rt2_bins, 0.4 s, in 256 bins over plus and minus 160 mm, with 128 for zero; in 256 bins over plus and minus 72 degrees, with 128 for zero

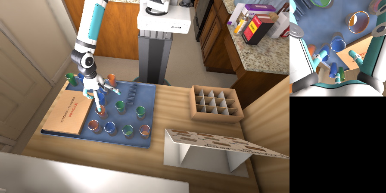R 588 -262 933, 0 0 -100, 7 -100 0, 158, tips 0 -118 127, 111 -36 129, 25 35 147, -69 95 129, -41 -13 147. Base. Camera 986 47 1552, -56 -6 -83, -14 99 2

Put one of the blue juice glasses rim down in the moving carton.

0 130 129 102 128 128 128 0 128 128 128 128 128 128 128 128 128 128 128 128 128 128 128 128 128 128
